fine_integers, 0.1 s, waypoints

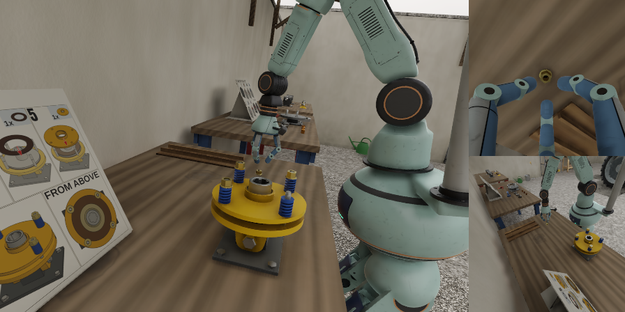R 333 -112 877, 2 6 -100, 98 22 3, 32, tips 0 -24 146, 21 12 146, -20 12 146. Base. Camera 230 812 1145, 20 -94 -28, -97 -24 11
33282,-11229,87691,-19483,-24305,-908,3169,0,-2370,14601,2087,1224,14625,-2046,1184,14617,0,0,0

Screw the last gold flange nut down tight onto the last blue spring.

33184,-11327,87021,-18146,-25311,-928,3270,0,-2377,14600,2091,1237,14621,-2034,1183,14621,-75,-3,2
